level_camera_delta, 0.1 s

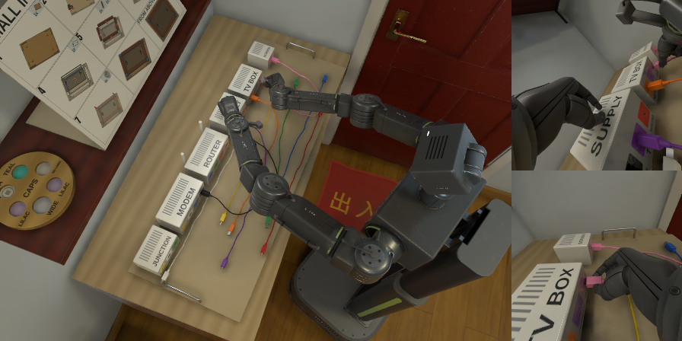R 74 1342 991, -58 69 42, 62 4 79, 0, tips 4 35 101, 12 54 106, 6 37 52, -8 36 47, -19 35 43. L -56 1285 834, -14 88 46, 26 48 -84, 0, tips 13 -33 102, 13 -51 106, 5 -36 62, -8 -34 56, -18 -33 50. Base. Camera 1397, 3 91 41, 100 -3 0

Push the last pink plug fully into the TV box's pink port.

R499502504500499500500t504506497i502490497m500500500r500500500l500500500 L500513501499500499537t502537502i500499500m500500500r500500500l500500500 B500500500
